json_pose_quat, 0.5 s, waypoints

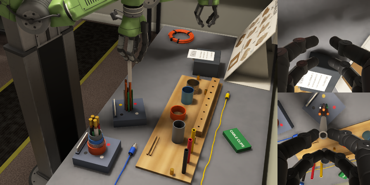R 353 -17 1071, 0 0 -100, 9 100 0, 9, tips 18 -13 147, 18 12 147, -18 7 146, -18 -7 146. L 354 575 957, 0 -1 -100, 82 58 0, 15, tips 18 16 147, 18 -15 147, -18 -15 147, -18 15 147. Base. Camera 872 -772 1626, -44 66 -61, 83 55 0
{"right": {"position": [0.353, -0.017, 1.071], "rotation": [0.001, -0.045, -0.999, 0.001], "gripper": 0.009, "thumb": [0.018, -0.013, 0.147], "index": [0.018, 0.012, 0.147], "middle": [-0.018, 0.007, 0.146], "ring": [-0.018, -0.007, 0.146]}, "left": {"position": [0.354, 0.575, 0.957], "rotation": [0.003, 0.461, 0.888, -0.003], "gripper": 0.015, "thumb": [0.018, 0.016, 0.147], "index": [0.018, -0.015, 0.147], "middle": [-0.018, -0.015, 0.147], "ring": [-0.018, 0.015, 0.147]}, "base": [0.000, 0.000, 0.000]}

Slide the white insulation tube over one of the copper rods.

{"right": {"position": [0.354, -0.017, 0.992], "gripper": 0.000, "thumb": [0.018, -0.009, 0.145], "index": [0.018, 0.006, 0.145], "middle": [-0.018, 0.003, 0.144], "ring": [-0.018, -0.003, 0.144]}, "left": {"thumb": [0.018, 0.016, 0.146], "index": [0.018, -0.016, 0.147], "middle": [-0.018, -0.016, 0.147], "ring": [-0.018, 0.016, 0.147]}}
